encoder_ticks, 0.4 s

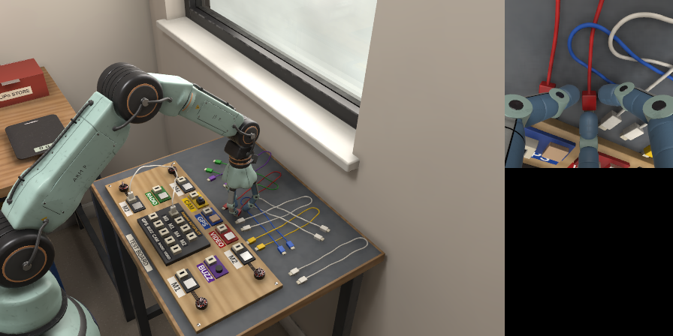R joints 13 38 85 0 52 97, 512 -128 22, -8 -1 -100, -34 -94 4, 21, tips 0 -18 147, 16 9 147, -16 9 146. Torso joints 228. Base. Camera -279 -744 934, 64 46 -61, 58 -81 0
2192,2476,3017,2053,2641,3152,21,0,-18,147,16,9,147,-16,9,146,228,0,0,2048

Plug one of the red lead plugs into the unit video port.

2193,2476,3028,2054,2629,3151,21,0,-19,147,16,9,147,-16,9,146,227,0,0,2048
